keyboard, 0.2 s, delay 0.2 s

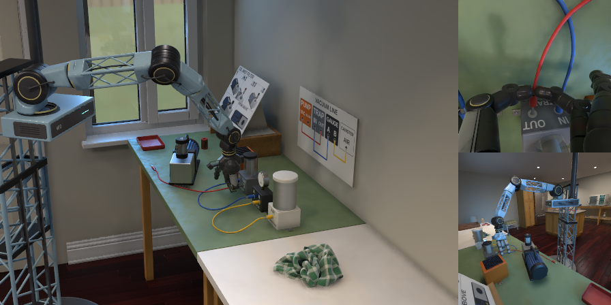R 8 1178 2661, 3 98 20, -33 -18 93, 1, tips 0 -15 158, 30 104 172, 0 9 161, -30 106 171. Base. Camera 1218, 0 36 93, 100 0 0

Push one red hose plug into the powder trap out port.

> d4 r1 w2 q1 x1 index 0 -2 1 ring 0 -5 2
